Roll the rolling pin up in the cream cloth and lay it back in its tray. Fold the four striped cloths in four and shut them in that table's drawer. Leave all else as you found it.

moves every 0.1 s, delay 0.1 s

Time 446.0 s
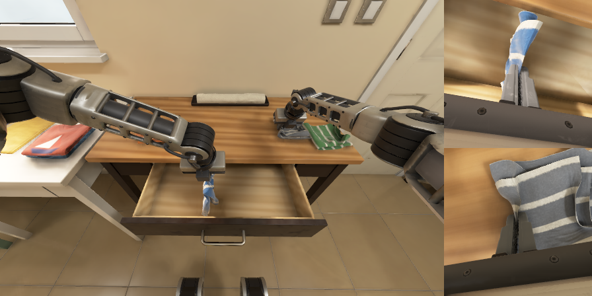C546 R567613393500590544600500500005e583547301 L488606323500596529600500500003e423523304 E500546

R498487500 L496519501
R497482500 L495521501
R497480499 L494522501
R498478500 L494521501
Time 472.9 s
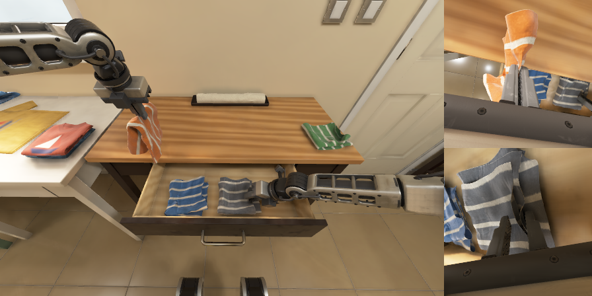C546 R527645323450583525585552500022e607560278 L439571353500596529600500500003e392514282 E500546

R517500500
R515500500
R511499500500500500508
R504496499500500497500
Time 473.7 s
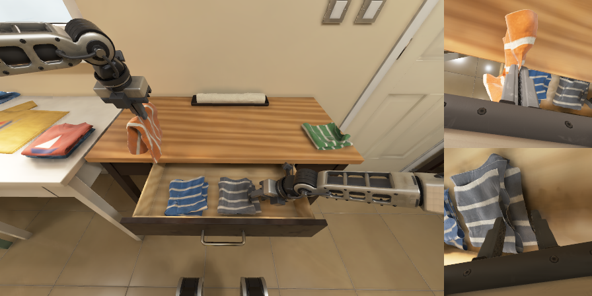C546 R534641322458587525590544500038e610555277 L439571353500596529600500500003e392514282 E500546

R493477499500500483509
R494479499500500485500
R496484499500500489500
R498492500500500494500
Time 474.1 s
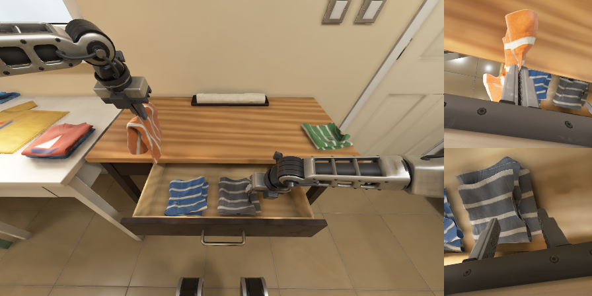C546 R530630322482595525598518500055e603552286 L439571353500596529600500500003e392514282 E500546

hold
hold
hold
hold
R496509498499500496504
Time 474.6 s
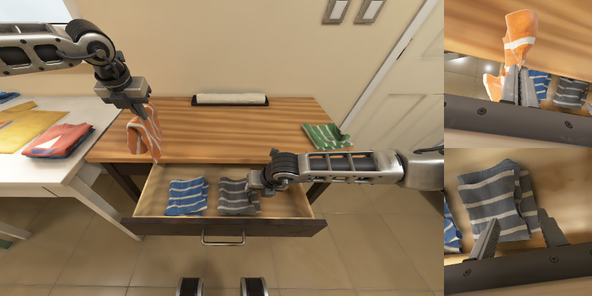C546 R530629322485596525599515500055e603552287 L439571353500596529600500500003e392514282 E500546

R491518496499500492509
R489523495500500492500e476512513
R491523495501500493500e478512510
R494521496e484512505
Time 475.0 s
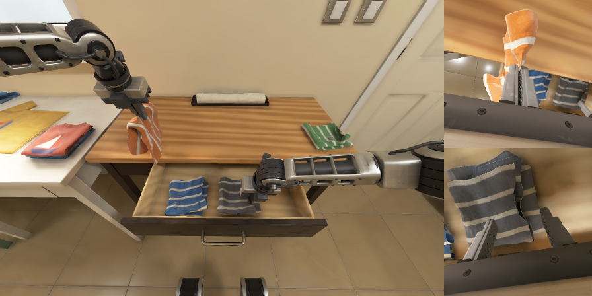C546 R527635321494597524600506500064e596555291 L439571353500596529600500500003e392514282 E500546

R496518497500500499500
R498516498
R497514499
R498512499
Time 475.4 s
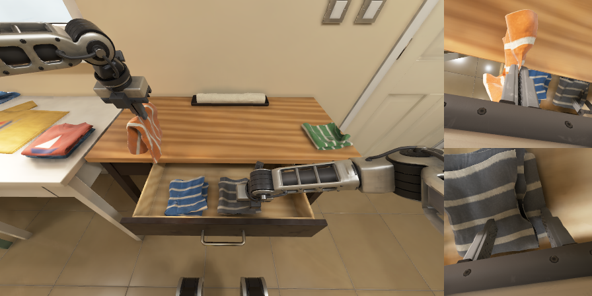C546 R525644319498597525600503500064e590561292 L439571353500596529600500500003e392514282 E500546

R499509499
R500505499
hold
hold
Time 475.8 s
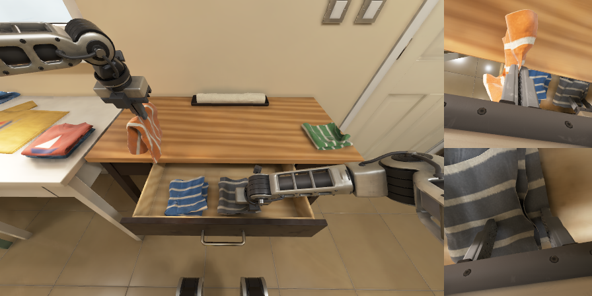C546 R524648319497597525600503500064e589562291 L439571353500596529600500500003e392514282 E500546

hold
R500501500
hold
hold
R500501501
hold
R500502500
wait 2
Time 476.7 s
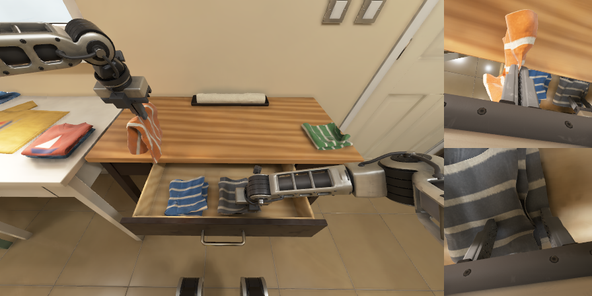C546 R524648319498597525600502500064e589563291 L439571353500596529600500500003e392514282 E500546

hold
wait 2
R501502500500500500496
R502502500500500500492
R502502500
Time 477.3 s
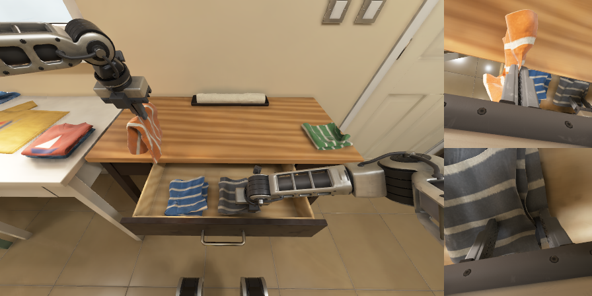C546 R525648319498597525600502500056e589563292 L439571353500596529600500500003e392514282 E500546

R502502500500500501497
R503502500
R503502500500500500496
R503502500
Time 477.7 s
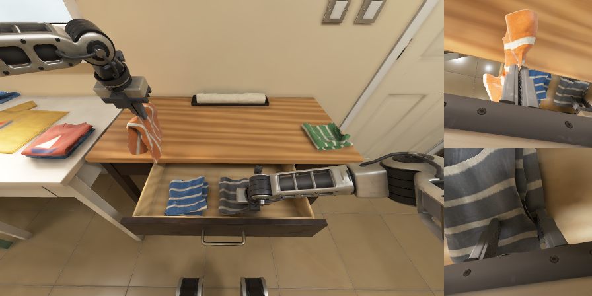C546 R525648319498597525600502500049e590562291 L439571353500596529600500500003e392514282 E500546

R503502500499500500496
R504502500
R503502500500501500497
R503502500
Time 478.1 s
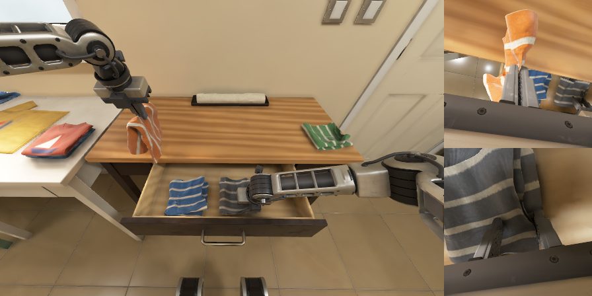C546 R526648319498597525600502500042e590562291 L439571353500596529600500500003e392514282 E500546

R503502500
hold
hold
hold
R502496499 L500500495
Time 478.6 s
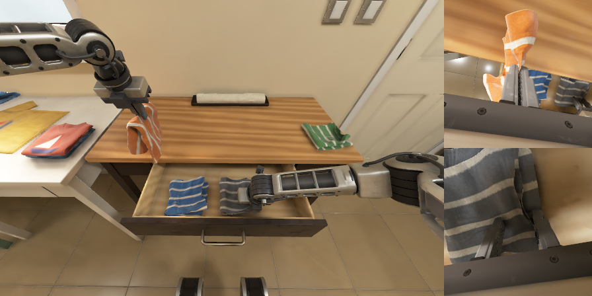C546 R527648319498597525600502500042e591562291 L439571353500596529600500500003e392514282 E500546

R502489499 L501500490
R500482501 L502499486
R500479501 L502499483
R500477500 L502499482
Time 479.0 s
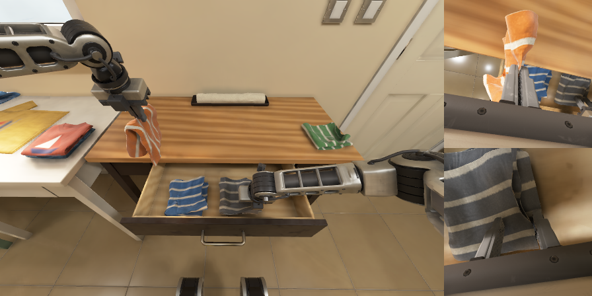C546 R527644319498597525600502500042e592560291 L439571349500596529600500500003e390514280 E500546

R500475500500500500503 L502499482
R502471500e508483502 L502500481
R505467500e511479501 L501502480
R508463501e513478499 L501503479
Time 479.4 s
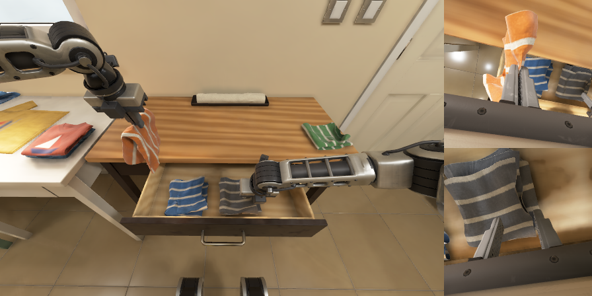C546 R528632319498597525600502499045e595554291 L440571341500596530600500500003e386514276 E500546

R511460501e516477496 L501503478
R514459501 L501504479
R516460501 L502506480
R517465502 L502506484
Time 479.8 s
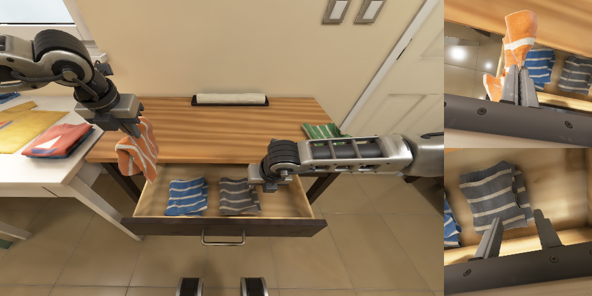C546 R532615319498597525600502499045e602545290 L441572331500596530600500500003e383515272 E500546

R518471503 L501506488
R519476504 L501508492
R522480506501500500500 L502509494
R525483510 L501510496
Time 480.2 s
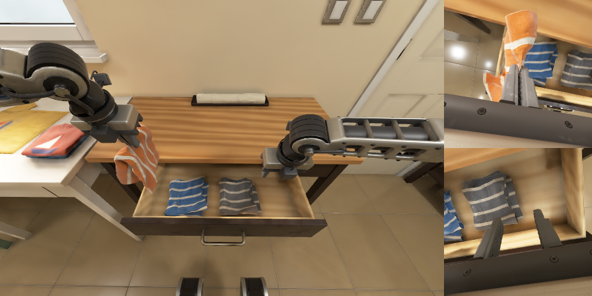C546 R540601321498597525600502500045e609537284 L441575326500596529600500500003e381517270 E500546

R528484514502500499503 L501512496
R531485517502500498500 L501514497
R532486520502500499500e512490483 L501515498e500501501
R533488522503500499500 L501515498
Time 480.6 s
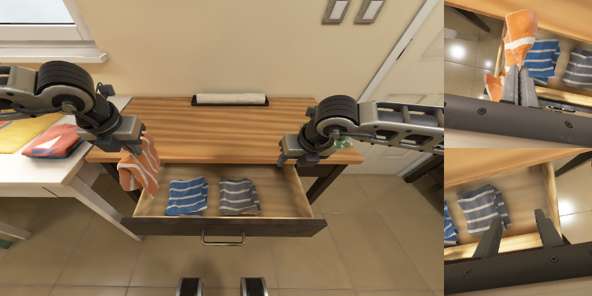C546 R555593328499596528600501500048e618532275 L442582324500596529600500500003e381518270 E500546

R533491522503500499500 L502515498
R531494522 L501515498
R529496524501500499500 L501515499
R528499526 L501515500
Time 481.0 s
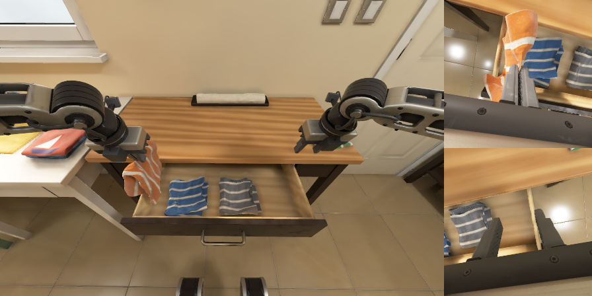C546 R569589337500595531600500500048e620531270 L442588323500596529600500500003e382520271 E500546

R528503529 L501515500
R528506534 L501515500
R527508537 L501516500
R527509539 L500516500
